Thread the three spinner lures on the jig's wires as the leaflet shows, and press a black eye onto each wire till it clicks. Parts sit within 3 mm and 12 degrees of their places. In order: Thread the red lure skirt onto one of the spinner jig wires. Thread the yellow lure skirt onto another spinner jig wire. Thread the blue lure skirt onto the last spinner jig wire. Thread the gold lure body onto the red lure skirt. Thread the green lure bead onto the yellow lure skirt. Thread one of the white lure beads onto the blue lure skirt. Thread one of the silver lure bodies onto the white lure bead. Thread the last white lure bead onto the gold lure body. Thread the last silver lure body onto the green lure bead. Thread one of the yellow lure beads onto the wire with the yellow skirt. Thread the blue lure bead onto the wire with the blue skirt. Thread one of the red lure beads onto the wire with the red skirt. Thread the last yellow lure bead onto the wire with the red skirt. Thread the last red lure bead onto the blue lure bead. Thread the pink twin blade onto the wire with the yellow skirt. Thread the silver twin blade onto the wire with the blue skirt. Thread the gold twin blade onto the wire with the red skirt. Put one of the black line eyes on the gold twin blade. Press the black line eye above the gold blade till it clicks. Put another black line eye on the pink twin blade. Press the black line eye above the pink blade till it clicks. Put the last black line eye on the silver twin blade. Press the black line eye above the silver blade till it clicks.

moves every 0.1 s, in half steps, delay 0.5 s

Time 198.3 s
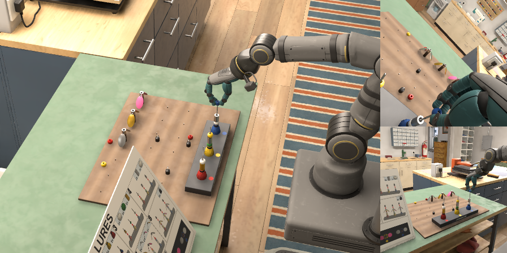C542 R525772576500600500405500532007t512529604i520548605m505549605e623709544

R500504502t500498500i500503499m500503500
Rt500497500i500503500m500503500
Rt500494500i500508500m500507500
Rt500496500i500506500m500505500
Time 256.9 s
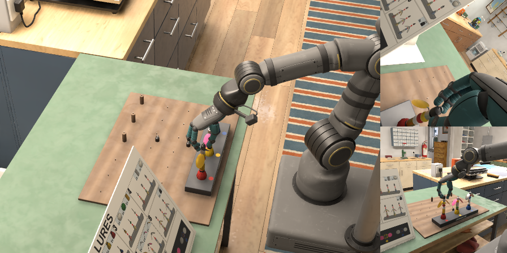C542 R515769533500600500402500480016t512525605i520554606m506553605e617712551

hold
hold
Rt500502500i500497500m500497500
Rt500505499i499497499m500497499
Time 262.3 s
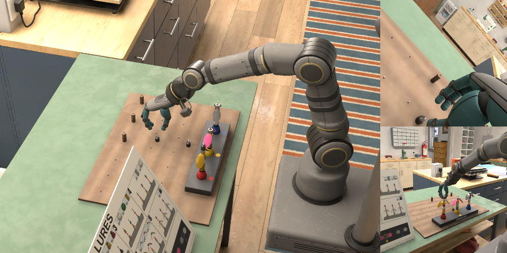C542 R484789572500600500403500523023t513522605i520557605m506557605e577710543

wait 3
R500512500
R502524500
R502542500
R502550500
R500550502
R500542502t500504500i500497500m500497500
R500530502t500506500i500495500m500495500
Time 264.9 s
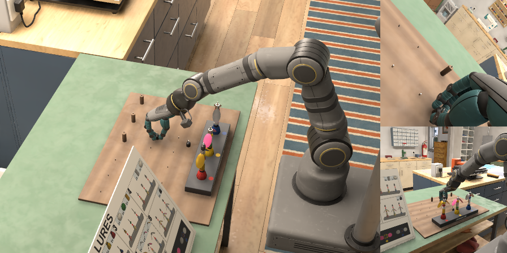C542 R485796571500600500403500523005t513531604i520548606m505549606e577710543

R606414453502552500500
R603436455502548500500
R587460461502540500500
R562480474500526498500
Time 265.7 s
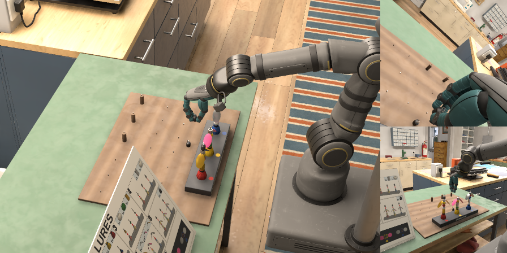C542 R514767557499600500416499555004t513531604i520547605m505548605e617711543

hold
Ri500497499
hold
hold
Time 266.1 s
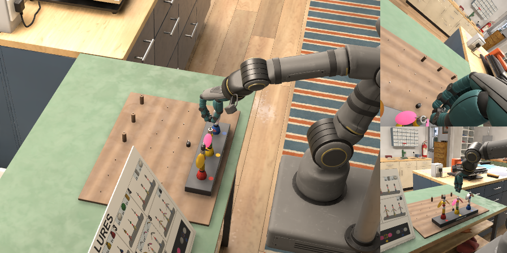C542 R520766554500600500421500562004t513531604i520547605m505548605e621712542

R500510500t501506498
R500520500
R498528500
R498528501i499497499
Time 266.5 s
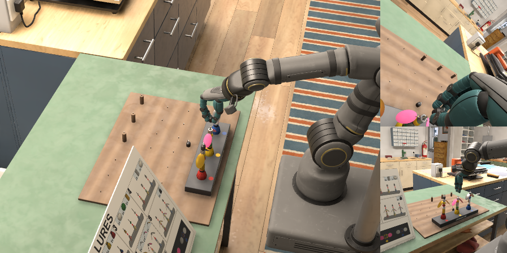C542 R520766554500600500422500562005t512531605i520548606m505549606e621712542

R498526501
R500522502t500504499i499498499m500497499
R500516502t500501500i500499500m500499500
Rt500499500i500501500m500501500
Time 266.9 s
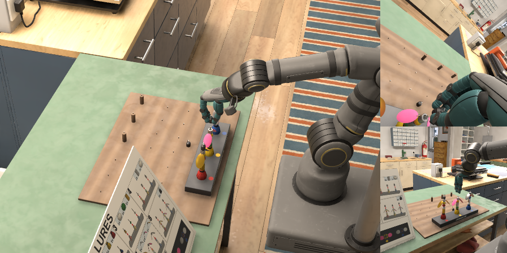C542 R520767554500600500422500562005t513531605i520547605m505549606e620712542

Rt500499500i500502500
Rt500498500i500502500m500502500
Rt500498500i500503500m500503500
Rt500496500i500505500m500505500
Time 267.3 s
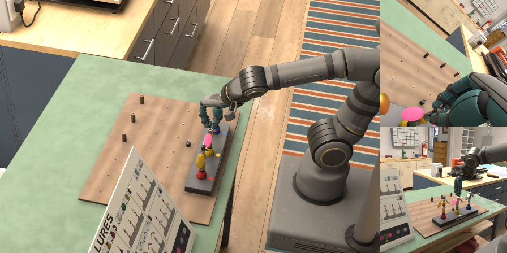C542 R520771554500600500422500562005t513531605i520548605m505549606e620712541

Ri500504500m500503500
hold
hold
hold
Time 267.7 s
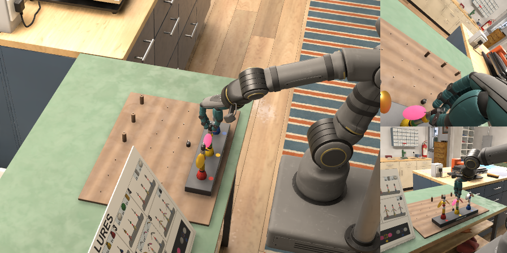C542 R520772554500600500422500562009t512529605i520550606m505550606e620712541

R500492500
R500486500
hold
hold
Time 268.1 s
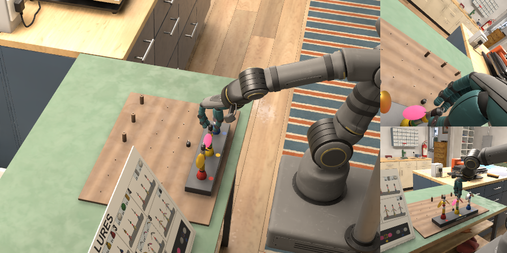C542 R520772554500600500422500562016t512525605i520554606m505554606e620712541

hold
hold
hold
hold
R498500501
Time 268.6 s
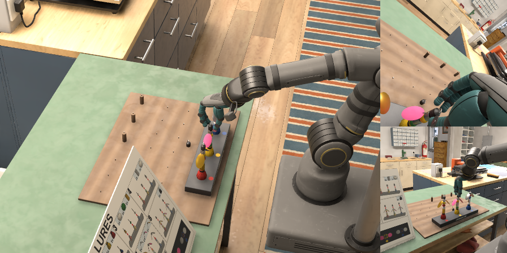C542 R520770554500600500422500562016t512525605i520554606m505554606e620712541

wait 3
Rt500503500i500497500m500497500
Rt501506499i500497500m500497499
Rt500504500
Rt500506500i500494500m500494500
Ri500494500m500495500
Rt500505500i500494500m500495500
Rt500502499i500494499m500498499
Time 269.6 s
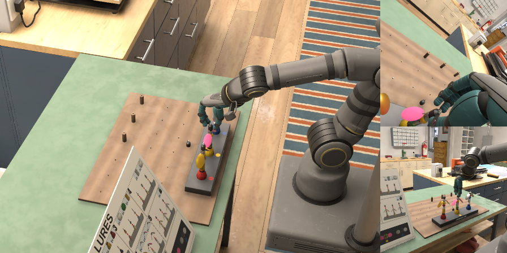C542 R520770554500600500422500562012t512527605i520552606m505552606e620712541

R498504501t501507498i499497499m500497499
R498510501t501511496i498497498m499495498
R500514502t501509497i499498499m499496498
R500516502t501509497
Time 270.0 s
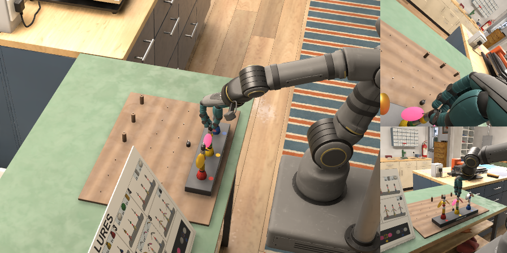C542 R520770554500600500422500562005t512530605i521547606m506548606e620712541

R500516502t501509497i499496499m500495498
Rt501511496i499496498m500495498
Rt501512496i498495498
Rm500494498
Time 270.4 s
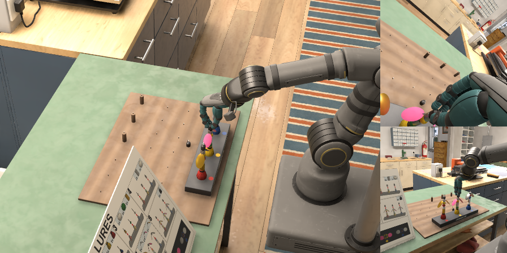C542 R520771554500600500422500562003t513531605i520546606m505548606e620712541

hold
hold
R497506503t500506498i500497499m500497499
R497502503t500501500i500499500m500499500
R497506503t500499500i500501500m500501500
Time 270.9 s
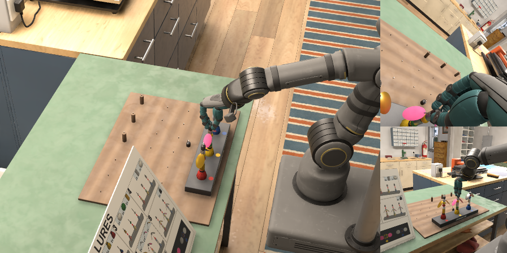C542 R520771554500600501422499562003t513531605i520546605m505548605e620712541

R500510502t500501500i500497500m501500500
Rt501505498i499497499m500498499
hold
R500500502
R500496502t500505499
R500494502
hold
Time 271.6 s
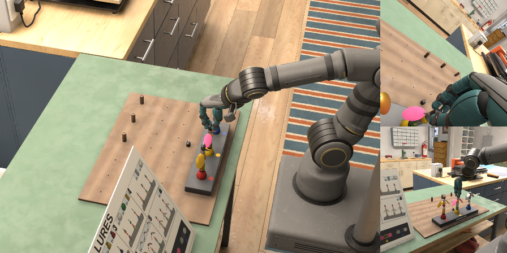C542 R520772554500600500422500562006t512529605i521547606m505549605e620712541

hold
hold
R498500501t500504499i499498499m500498499
Rt500501500i500499500m500499500
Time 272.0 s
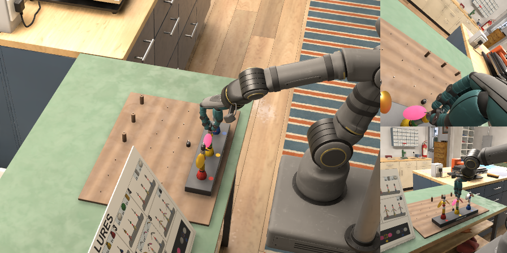C542 R520772554500600500422500562005t513530605i520547606m505549605e620712541

R500486502500504500500t500499500i500501500m500501500
R500470502500510500500t500499500i500501500m500502500
R495452505500522500500t500498500i500502500m500502500
R489446510500536500500t500497500i500504500m500503500
R476456523500544500500t500492500i500510500m500508500
R463472534500550500500t500494500m500506500
R455494543500552500500i500506500
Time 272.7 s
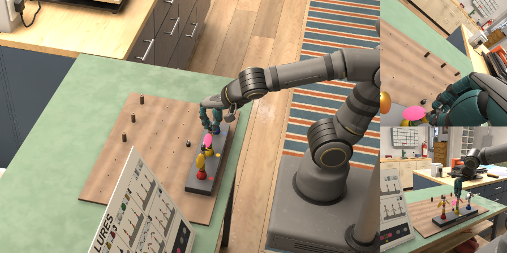C542 R520771554500600500422500563007t512529605i520548606m505549606e620712541

R452512544500552500500
R455530543500552500500
R460544538500552500500
R468554529502552500500
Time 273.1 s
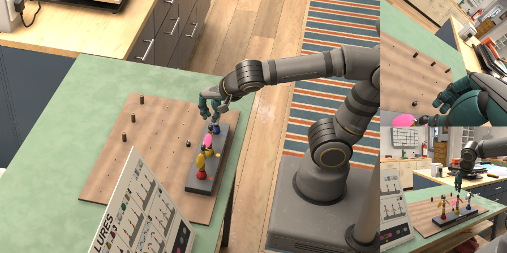C542 R518763556500600500435500576017t512524605i520554606m505554605e614710539

R476562521502552500500
R484566517502552500500
R487570513500552502500
R489570512500552502500
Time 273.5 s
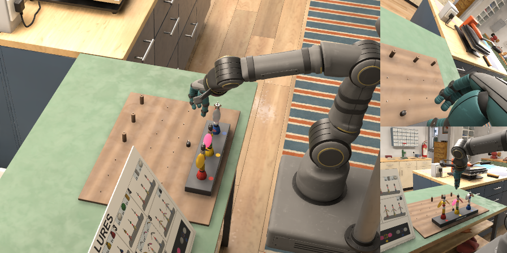C542 R511765562500600500459501591023t512522605i520557606m505557606e600708539

R492570508500550500500
R495564505500546500500
R497556503500540500500
R500538502500528500500
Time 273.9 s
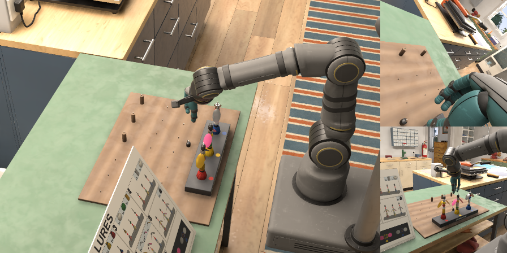C542 R507775566501600500487500599023t512522605i520557606m505557606e588708541

hold
hold
hold
hold
